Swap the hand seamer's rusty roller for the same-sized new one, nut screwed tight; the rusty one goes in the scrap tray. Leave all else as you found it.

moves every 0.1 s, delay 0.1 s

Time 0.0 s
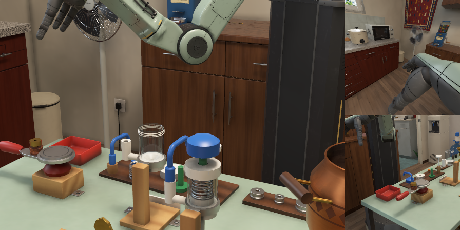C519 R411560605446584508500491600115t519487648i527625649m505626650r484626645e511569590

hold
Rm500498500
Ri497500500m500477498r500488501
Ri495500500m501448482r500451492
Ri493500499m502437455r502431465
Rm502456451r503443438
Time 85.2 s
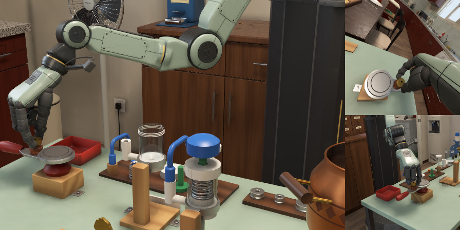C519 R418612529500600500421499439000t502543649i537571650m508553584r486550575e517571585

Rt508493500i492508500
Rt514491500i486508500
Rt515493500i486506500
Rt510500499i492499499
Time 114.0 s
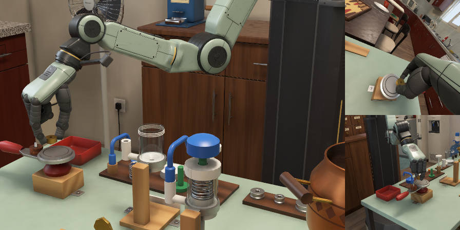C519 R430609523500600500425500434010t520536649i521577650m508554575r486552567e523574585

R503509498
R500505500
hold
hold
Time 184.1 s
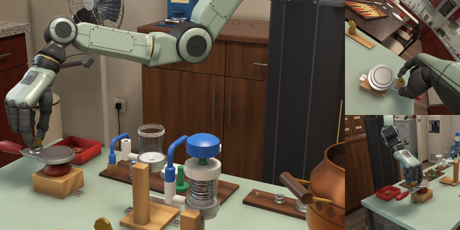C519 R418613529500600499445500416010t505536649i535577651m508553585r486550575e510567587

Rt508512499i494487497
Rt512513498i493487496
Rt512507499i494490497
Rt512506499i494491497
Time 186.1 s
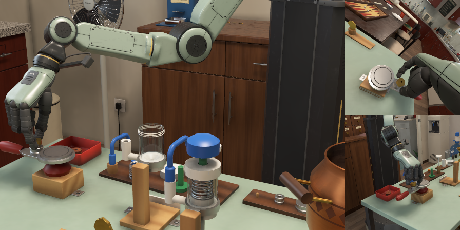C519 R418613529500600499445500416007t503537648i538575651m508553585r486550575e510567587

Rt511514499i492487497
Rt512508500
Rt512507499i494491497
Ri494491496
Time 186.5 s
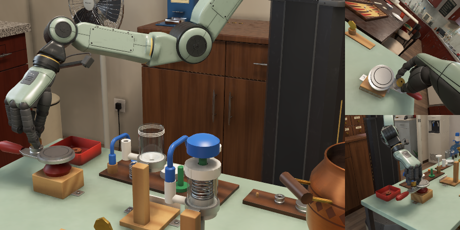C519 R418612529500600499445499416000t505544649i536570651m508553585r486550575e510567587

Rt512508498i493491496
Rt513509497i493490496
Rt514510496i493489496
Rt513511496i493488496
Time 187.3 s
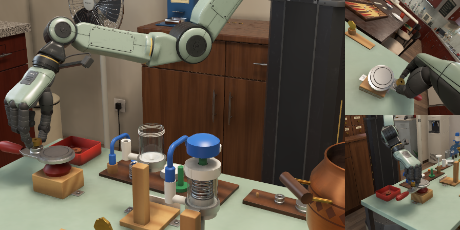C519 R418612529500600499445499416010t520536649i521577651m508553585r486550575e510567587

Rt500495499i499504499
Rt496496500i502502500
Rt489500500i509499500
Rt484505500i516495500
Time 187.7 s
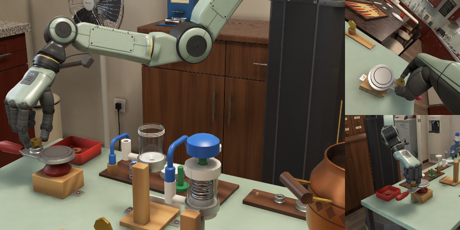C519 R418613529500600499445499416016t520532648i521581651m508553585r486550575e510567587

Rt484509500i516491500
Rt491510500i508491500
Rt501511500i499489499
Rt509513499i493487497
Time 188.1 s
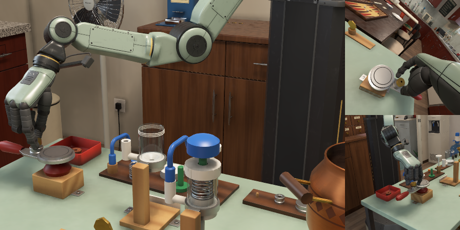C519 R418612529500600499445500416005t501539649i539573651m508553585r486550575e510567587

Rt511512498i493487496
Rt511507500i494491497
Rt512506499
Rt513507499i494491496
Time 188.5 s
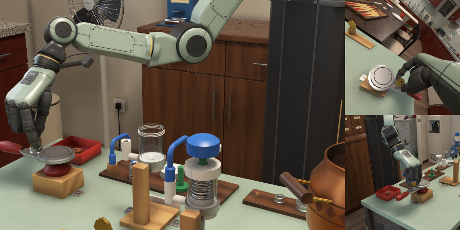C519 R418612529500600499445499416000t504544649i536570651m508553585r486550575e510567587

Rt514508498i493490496
Rt514509497i492490495
Rt514510496i492489495
Rt513512496i493487496
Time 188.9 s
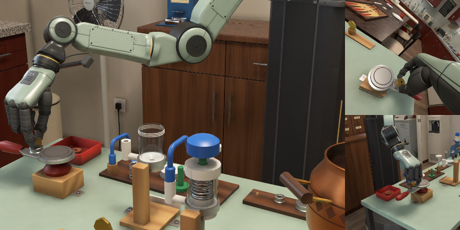C519 R418612529500600499445499416006t511539649i530575651m508553585r486550575e510567587

Rt511513496i496486496
Rt509515496
Rt503498499i499501499
Rt500495499i499504499
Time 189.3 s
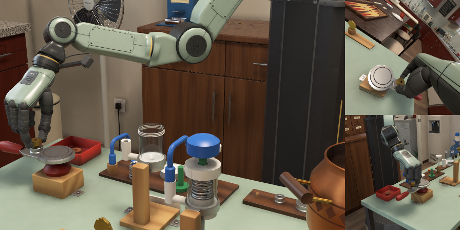C519 R418613529500600499445499416010t522536649i521578651m508553585r486550575e510567587

Rt498495500i500503500
Rt492498500i507501500
Rt485503500i514497500
Rt482508500i516492500
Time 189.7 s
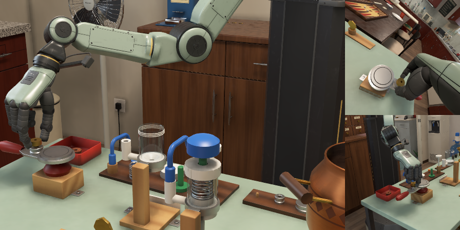C519 R418612529500600499445499416016t519532649i522581651m508553585r486550575e510567587

Rt488509500i511491500
Rt498510500i503490499
Rt507512499i496488497
Rt511513498i493487496
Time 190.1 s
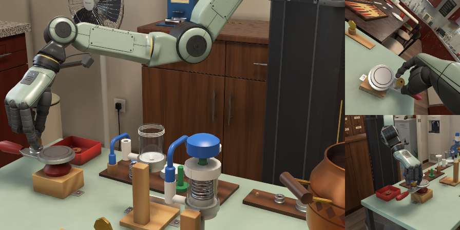C519 R418612529500600499445500416002t502541649i539571651m508553585r486550575e510567587

Rt512508499i494490497
Ri493491497
Rt512507499
Rt512508498i493491496
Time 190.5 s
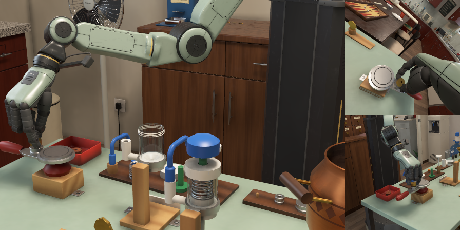C519 R418612529500600499445499416001t506542649i536570651m508553585r486550575e510567587

Rt513510497i493490496
Rt513511496i492489495
Rt513512496i493488496
Rt511513496i494487496
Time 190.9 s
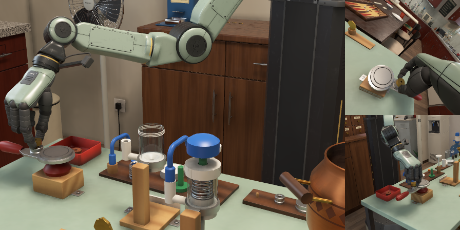C519 R418613529500600499445499416007t513538649i528575651m508553585r486550575e510567587

Rt509514496
Rt503499500i498500500
Rt501496500i500503500
Rt500495499i500504499
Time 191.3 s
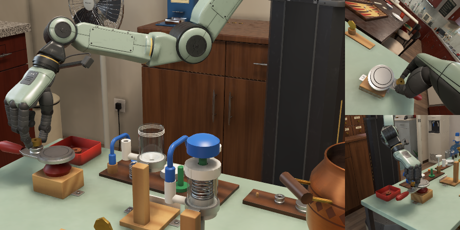C519 R418613529500600499445499416010t521536649i520578651m508553585r486550575e510567587

Rt495497499i504502499
Rt488500500i511499500
Rt483506500i516494500
Rt484509500i514491500
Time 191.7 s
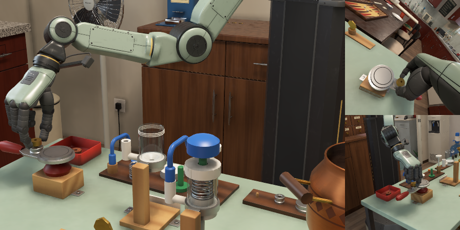C519 R418612529500600499445499416016t516532649i526581651m508553585r486550575e510567587

Rt493510500i506491500
Rt503511499i497489498
Rt511513499i493487497
Rt512508500
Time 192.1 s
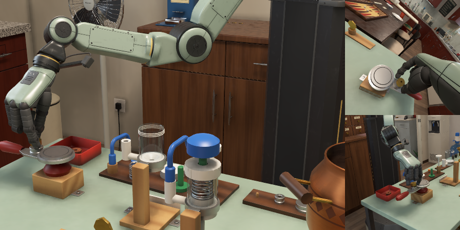C519 R418612529500600499445500416000t503543649i538570651m508553585r486550575e510567587

Rt512507500i495491497
Rt512507499i494491497
Rt512508498i493491496
Rt512509497i492490495
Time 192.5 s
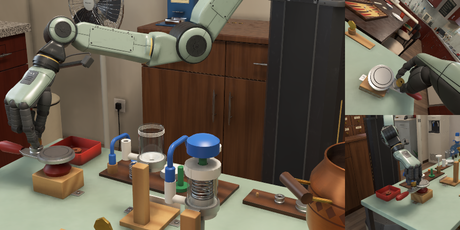C519 R418612529500600499445499416001t507542649i535571651m508553585r486550575e510567587

Rt513510496i492489495
Rt513511496i493488496
Rt512512496i494487496
Rt511514496
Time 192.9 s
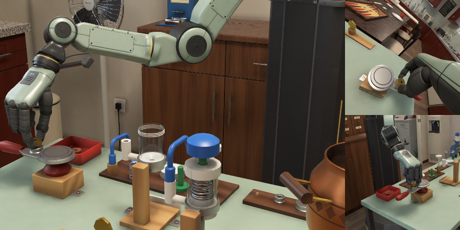C519 R418613529500600499445499416008t514537649i526576651m508553585r486550575e510567587

Rt505499500i497500500
Rt502497500i498502500
Rt501495499i499504499
Rt498496499i501502499
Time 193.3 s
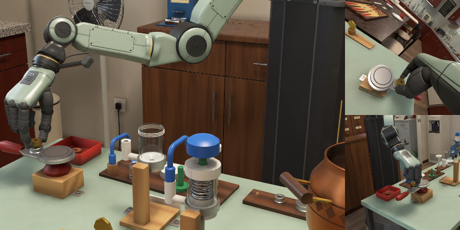C519 R418612529500600499445499416012t521535649i520579652m508553585r486550575e510567587

Rt491499500i508500500
Rt484504500i514496500
Rt483509500i516492500
Rt489510500i510491500
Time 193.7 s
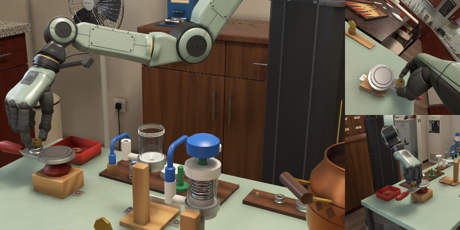C519 R418613529500600499445500416015t512532649i529580651m508553585r486550575e510567587

Rt500511500i502490499
Rt509513499i495487497
Rt512513498i493487496
Rt512507499i494490497
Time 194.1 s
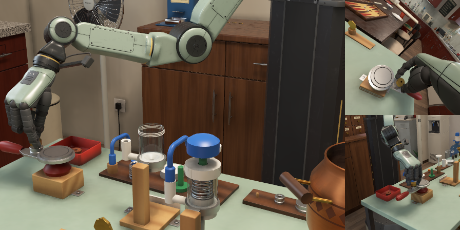C519 R418613529500600499445500416000t504544649i538569651m508553585r486550575e510567587

Ri494491496
Rt512507499i493491496
Rt512508498i492491496
Rt513509497i492490496
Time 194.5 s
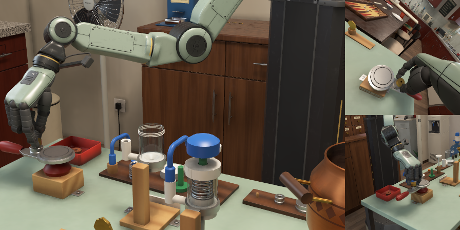C519 R418613529500600499445499416001t507542649i534572651m508553585r486550575e510567587

Rt514510496i493489495
Rt513512496i494487496
Rt512513496i495486496
hold
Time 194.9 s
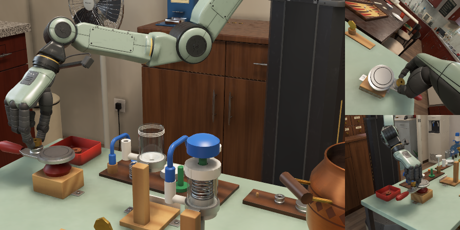C519 R418613529500600499445499416009t515537649i525577651m508553585r486550575e510567587

Rt504498499i498501499
Rt502495500i499503500
Rt501495500i500504500
Rt494497500i505502500
